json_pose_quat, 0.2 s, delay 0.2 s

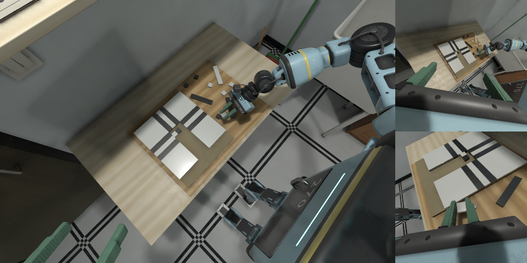R 439 -176 79, 24 70 -67, 94 -33 0, 21. L 389 314 456, 38 -64 -67, -70 -67 25, 110. Base. Camera 294 136 806, 23 -23 -95, -73 -68 -1
{"right": {"position": [0.439, -0.176, 0.079], "rotation": [0.234, -0.745, -0.531, -0.329], "gripper": 0.021}, "left": {"position": [0.389, 0.314, 0.456], "rotation": [0.258, 0.859, -0.313, 0.314], "gripper": 0.110}, "base": [0.000, 0.000, 0.000]}

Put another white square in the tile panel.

{"right": {"position": [0.492, -0.085, 0.069], "rotation": [0.264, -0.687, -0.605, -0.305], "gripper": 0.013}, "left": {"rotation": [0.259, 0.858, -0.313, 0.314]}}
